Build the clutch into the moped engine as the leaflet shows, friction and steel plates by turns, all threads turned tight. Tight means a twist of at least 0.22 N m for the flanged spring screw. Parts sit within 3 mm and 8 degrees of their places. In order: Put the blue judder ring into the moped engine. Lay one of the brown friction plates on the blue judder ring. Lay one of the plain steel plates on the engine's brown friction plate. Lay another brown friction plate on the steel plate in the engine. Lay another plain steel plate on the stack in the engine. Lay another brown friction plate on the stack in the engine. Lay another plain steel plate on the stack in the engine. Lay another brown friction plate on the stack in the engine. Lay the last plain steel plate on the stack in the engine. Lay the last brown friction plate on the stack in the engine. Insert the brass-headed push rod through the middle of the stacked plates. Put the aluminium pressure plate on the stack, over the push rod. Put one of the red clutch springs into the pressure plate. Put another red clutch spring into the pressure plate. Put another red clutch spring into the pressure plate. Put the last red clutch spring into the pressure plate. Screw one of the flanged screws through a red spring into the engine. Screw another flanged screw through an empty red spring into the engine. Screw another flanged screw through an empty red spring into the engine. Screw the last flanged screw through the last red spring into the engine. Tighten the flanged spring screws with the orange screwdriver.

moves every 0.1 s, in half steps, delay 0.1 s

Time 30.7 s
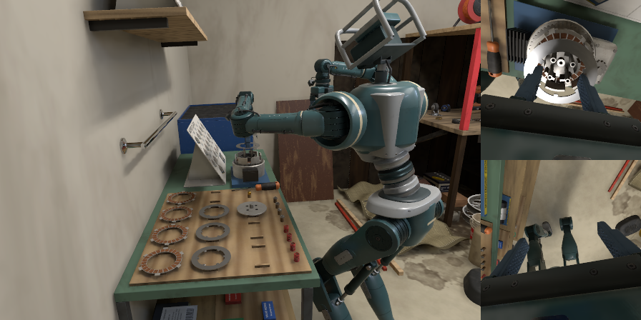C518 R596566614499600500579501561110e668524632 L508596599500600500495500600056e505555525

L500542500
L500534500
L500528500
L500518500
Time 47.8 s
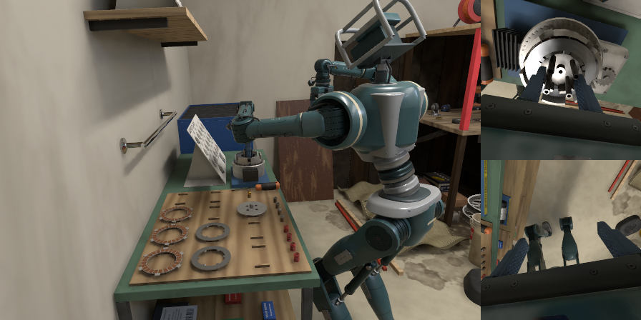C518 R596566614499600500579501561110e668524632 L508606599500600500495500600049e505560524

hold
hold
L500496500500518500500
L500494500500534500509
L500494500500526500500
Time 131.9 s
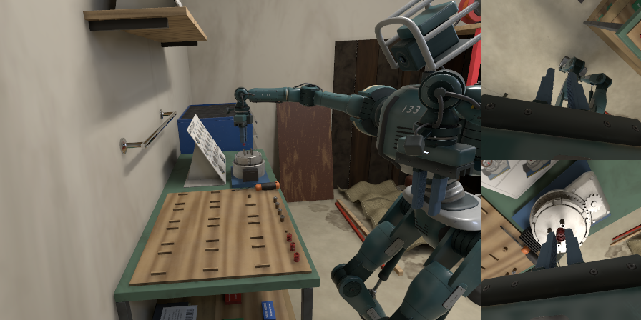C518 R503591602500600500534500594015e579541598 L587571380500600500456500590021e645547345

hold
R498500501
R500500504
R501502506
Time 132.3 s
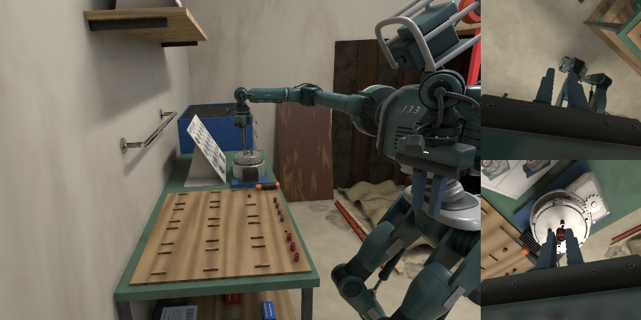C518 R503591602500600500534500594015e579541597 L587571380500600500456500590021e645547345

R501506506
R499510503
R500512500
R500512500
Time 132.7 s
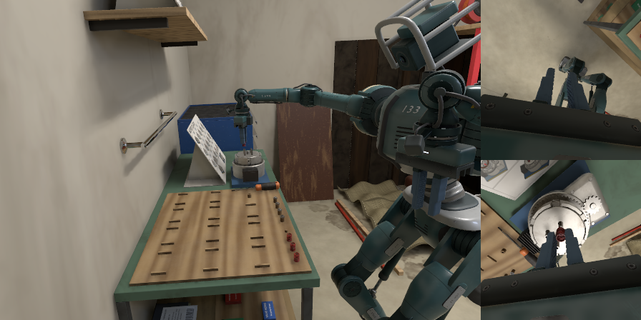C518 R503593603500600500534500594015e579542598 L587571380500600500456500590021e645547345

R500512500
R500510500
R500510500
R500510500
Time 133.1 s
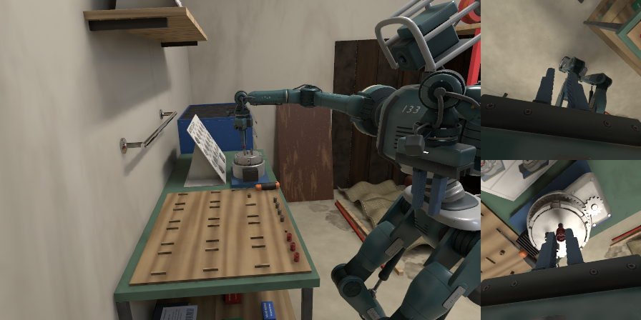C518 R503595603500600500534500594015e579542598 L587571380500600500456500590021e645547345

R500512500
R500512500
R500512500
R500510500
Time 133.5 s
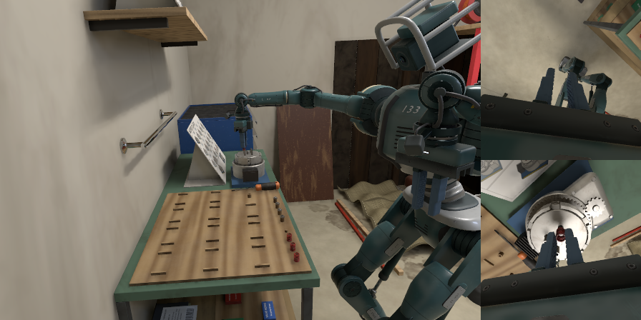C518 R503598603500600500534500594015e579543598 L587571380500600500456500590021e645547345

R500510500
R500510500
R500512500
R500510500
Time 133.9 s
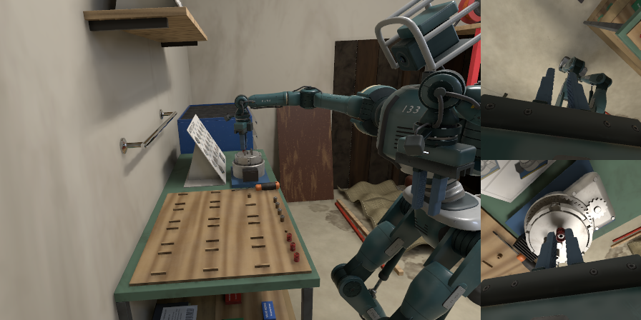C518 R503600603500600500534500594015e579544598 L587571380500600500456500590021e645547345

hold
hold
hold
R500500500500500500510
R500500500500500500507
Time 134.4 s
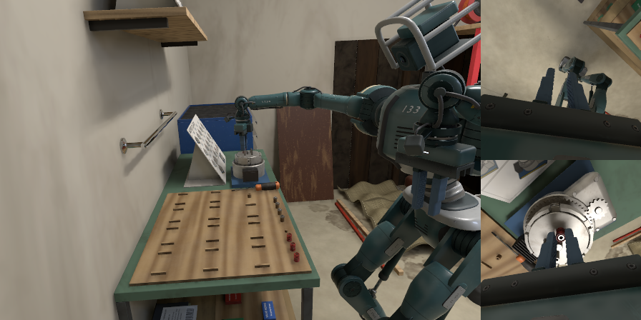C518 R503601603500600500534500594015e579544598 L587571380500600500456500590021e645547345

hold
hold
R501488494
R504464483
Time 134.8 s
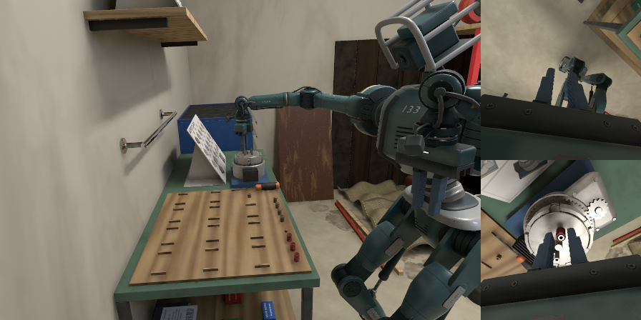C518 R503601603500600500534500594022e579544598 L587571380500600500456500590021e645547345

R509460457500498500510
R517478421500494500500
R524496394500490500500
R525502381500490500500
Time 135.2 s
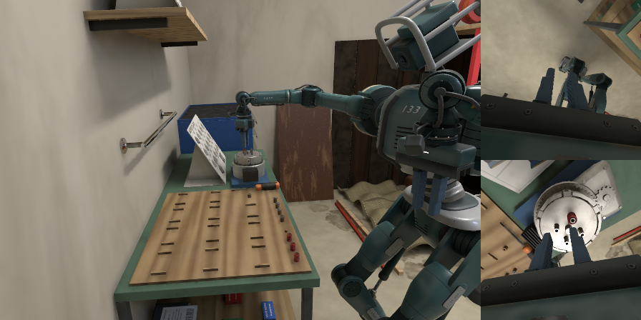C518 R506595590500600500531500595032e581543600 L587571380500600500456500590021e645547345

R527506375499490498500e494490494
R527510373499490498500
R527514375499490498500
R527520375500490500500
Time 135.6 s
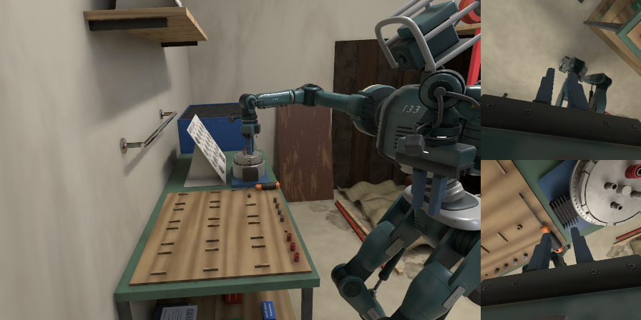C518 R511596567500600501525500597032e580541598 L587571380500600500456500590021e645547345

R528522377500490500500
R528524377497490499500
R526524378497490499500e452496452
R525524377499490498500e450492446
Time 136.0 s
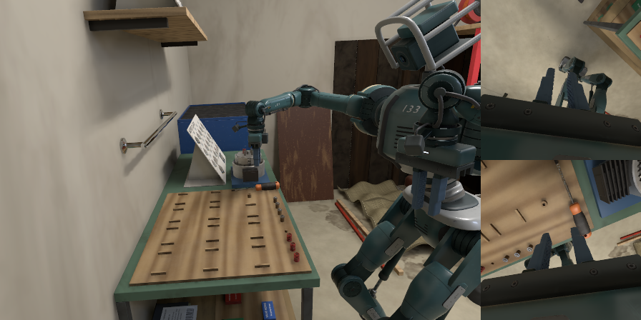C518 R517601538500600500517500599032e569541589 L587571380500600500456500590021e645547345

R526522378500490500500
R526524378500490500500
R526524378498490501500
R525522377497490499500
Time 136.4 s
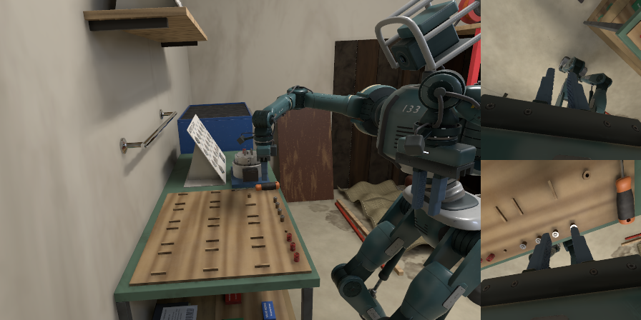C518 R522606515500600501511499599032e561541578 L587571380500600500456500590021e645547345

R526522378499490498500e456506405
R526524378500490500500e461506399
R526524378498490501500e468512395
R526524378498490501500e476516393
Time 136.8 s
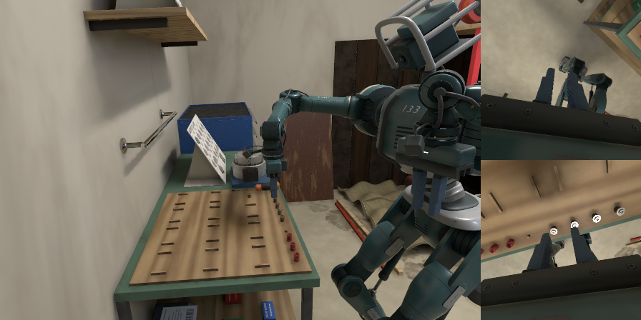C518 R528611485500600501502499600032e549544553 L587571380500600500456500590021e645547345

R525522384498490501500e485512396
R522520395498492501500
R516520420500494500500
R511526446
